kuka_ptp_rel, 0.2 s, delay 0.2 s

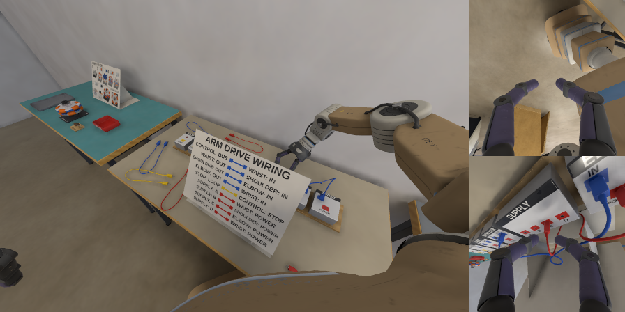R joints 82 43 -118 49 -47 54 -69, 449 -347 942, 0 62 -78, -100 1 1, 25, tips 0 -21 146, 0 20 146. L joints 144 40 -102 131 -84 58 -110, 213 262 1236, -22 3 -98, -30 -95 4, 28, tips 0 23 146, 0 -22 147. Torso joints 615. Base. Head -18 46. Camera 93 -26 1486, 66 -21 -72, -31 -95 0

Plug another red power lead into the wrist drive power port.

R: GRIP(24.3)
L: GRIP(28.9)
